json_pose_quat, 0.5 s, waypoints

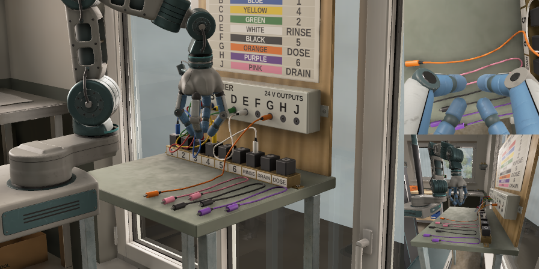R 431 -141 153, 5 7 -100, 56 -83 -3, 27, tips 0 -23 158, 23 0 157, 0 23 158, -23 0 157. Base. Camera -643 -1367 523, 64 73 -23, 75 -66 -2
{"arm": {"position": [0.431, -0.141, 0.153], "rotation": [0.024, -0.955, -0.292, -0.035], "gripper": 0.027, "thumb": [0.000, -0.023, 0.158], "index": [0.023, 0.000, 0.157], "middle": [0.000, 0.023, 0.158], "ring": [-0.023, 0.000, 0.157]}, "base": [0.000, 0.000, 0.000]}

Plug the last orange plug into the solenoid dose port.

{"arm": {"position": [0.343, -0.122, 0.106], "rotation": [0.029, -0.980, 0.101, 0.170], "gripper": 0.028, "middle": [0.000, 0.024, 0.157], "ring": [-0.023, 0.000, 0.158]}}
